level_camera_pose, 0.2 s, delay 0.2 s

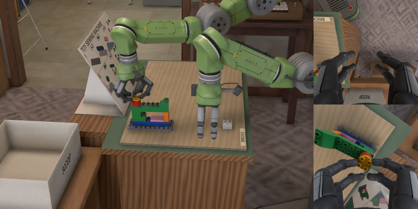R -95 784 1486, 7 100 4, -91 9 -40, 26, tips 18 -23 127, 18 19 127, -18 10 126, -18 -11 127. L 130 720 1181, 0 100 0, -13 0 -99, 51, tips 19 33 146, 18 -33 147, -18 -32 147, -18 33 147. Base. Camera 891, -1 48 88, 100 2 0
R476696622507600504409509460026t500500500i500500500m500500500r500500500 L533680545500600500487500401051t500500500i500500500m500500500r500500500 B500500500

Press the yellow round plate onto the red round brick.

R477701622508599506409510460012t500510500i500490498r500499500 L532680545500600500487500401050t500501500i500499500
